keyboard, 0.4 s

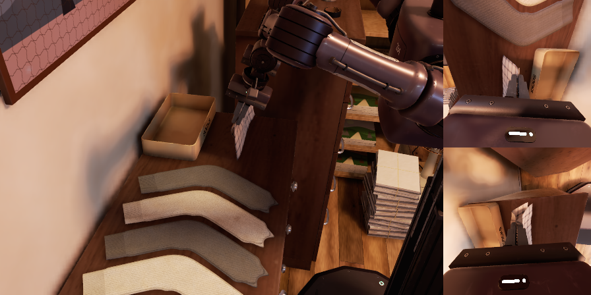R 87 633 1168, -31 95 7, 92 32 -24, 2. L 40 633 978, -31 95 8, -92 -32 22, 2. Base. Camera 766, 0 60 80, 100 0 0

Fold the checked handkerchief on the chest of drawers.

R> a23 r6 w6 i1 j5 x2 L> a23 r6 w6 i1 j5 z2
